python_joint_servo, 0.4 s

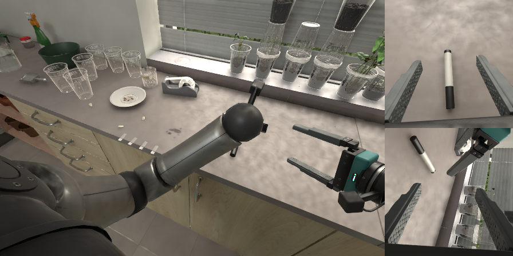R joints 26 43 -37 111 -100 38 -114, 453 -16 942, 45 82 -35, 27 24 93, 80. L joints 23 17 -31 117 -6 -92 -138, 500 127 908, 74 13 -66, 18 -98 0, 80. Torso joints 230. Camera 79 44 1282, 60 38 -70, 53 -85 0
right.servo_j([0.450, 0.751, -0.641, 1.944, -1.746, 0.664, -1.984])
right.gripper.move(0.080)
left.servo_j([0.407, 0.289, -0.540, 2.042, -0.108, -1.598, -2.416])
left.gripper.move(0.080)
torso.move(0.230)

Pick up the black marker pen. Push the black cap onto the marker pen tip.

finish()
